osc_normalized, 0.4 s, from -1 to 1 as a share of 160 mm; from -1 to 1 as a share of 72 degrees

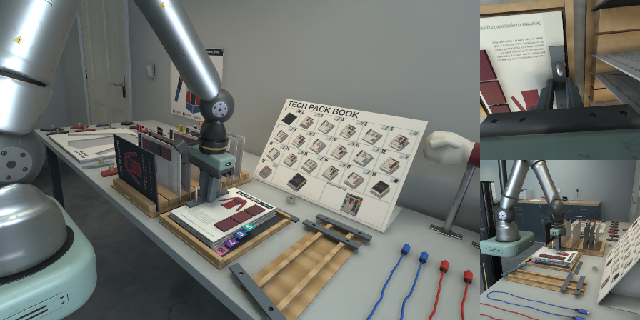R 406 -49 48, 1 8 -100, 0 100 8, 19. Camera 12 -493 349, 71 62 -33, 68 -73 8

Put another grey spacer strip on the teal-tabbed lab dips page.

[0.000, 0.001, -0.007, 0.000, 0.000, 0.000, 0.38]
